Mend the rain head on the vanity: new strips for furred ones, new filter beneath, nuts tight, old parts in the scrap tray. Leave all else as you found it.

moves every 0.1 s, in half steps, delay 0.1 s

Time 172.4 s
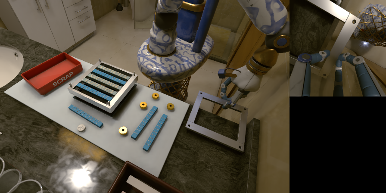C549 R577614348485599498548509587013t500470645i507504644m498505644e535515401

R498520501
R500510500
R500502500
hold
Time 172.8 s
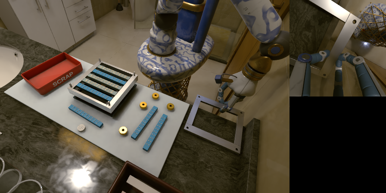C549 R576619348484599498548509587013t500470645i507504644m498505644e535517399

hold
R500502500t500521491i478487483m522485481
Rt500501500i499500500m501500500
Rt500499500i501500500m499500500
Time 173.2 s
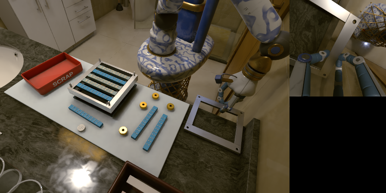C549 R577619348484599497548510587015t500468646i507505644m497505645e535517399

Rt500499500i501500500m499500500
Rt500499500i501500499m499500499
Rt500499500i501500499m499500499
Rt500491500i511506501m488505500
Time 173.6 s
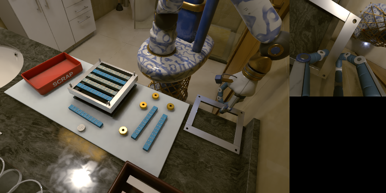C549 R577619348484599498548510587020t500466646i509506644m495507645e535517399

Rt500483500i521512502m476511501
Ri522512502m473513501
Rt500493500
Rt500501500i508504500m490505500
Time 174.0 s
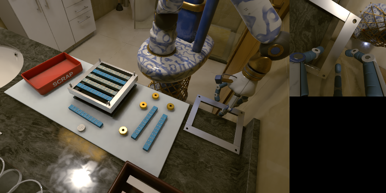C549 R577619348484599498548510587062t500450646i529517646m472517646e535517399

hold
Rt500503500i502501500
Rt500503500
Rt500504500
Rt500504500
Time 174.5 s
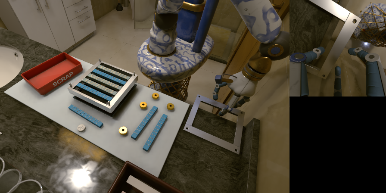C549 R577619348484599498548510587067t500455646i534520646m466520646e535517399

Rt500505500
hold
hold
hold
hold
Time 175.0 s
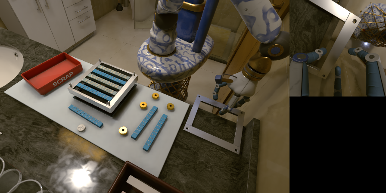C549 R577619348484599498548510587064t500459646i534520646m466520646e535517399

hold
R496472501501506498500t500505500i496497500m504497500
R484446504499518498500t500510500i491495500m509495500
R447442511499550498500t500511500i490494500m510494500
R407452518501582496500t500511500i490494500m509494500
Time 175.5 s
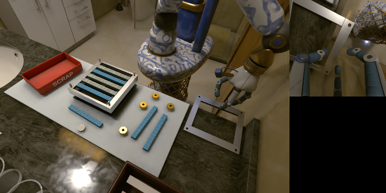C549 R572610349485599499562510578047t500468646i527516646m473516646e532513405

R380460522502598494500t500511500i490494500m509494500
R374464524500604494500t500501500i499499500m501500500
R373466526499606496500t500504499i494497498m506497498
R371468526499606496500t500504500i497498500m503499500
